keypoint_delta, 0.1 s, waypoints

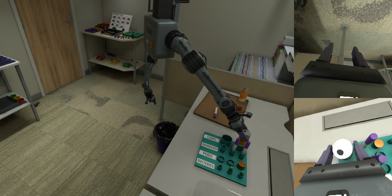R 622 738 743, 62 71 -34, -49 0 -87, 65. L 116 1141 1624, 32 87 39, -77 0 63, 60. Base. Camera 1581, 2 56 83, 100 -4 0

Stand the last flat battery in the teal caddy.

R503445509498500497502500504 L500500500500500500500500500 B500500500
